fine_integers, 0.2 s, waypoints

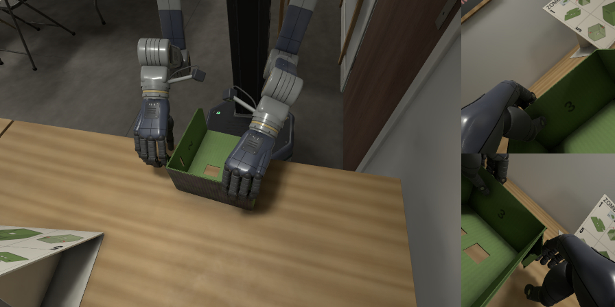R 591 -123 61, 24 2 -97, 97 6 24, 44, tips 15 17 124, 21 76 125, 4 76 125, -13 77 121, -27 79 109. L 680 60 81, 41 -15 -90, -84 31 -44, 0, tips 16 -42 123, 23 -55 125, 4 -52 124, -12 -50 122, -27 -53 109. Base. Camera 921 129 601, -54 -15 -83, -16 99 -7
59143,-12267,6080,20263,21633,2697,4385,1500,1745,12435,2091,7614,12524,412,7644,12509,-1260,7661,12132,-2741,7924,10937,68016,5986,8051,-16242,23254,-5387,0,1649,-4180,12264,2276,-5548,12498,354,-5240,12401,-1201,-5041,12158,-2744,-5255,10908,0,0,0

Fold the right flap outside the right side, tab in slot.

59114,-12105,6025,18893,22953,2911,4355,1513,1728,12435,2153,7459,12521,415,7651,12505,-1250,7648,12113,-2697,7902,10877,68133,5913,6837,-16211,23247,-5328,0,1937,-7084,10703,1981,-3763,11740,423,-4608,12080,-1140,-4642,11954,-2725,-5016,10823,4,3,1
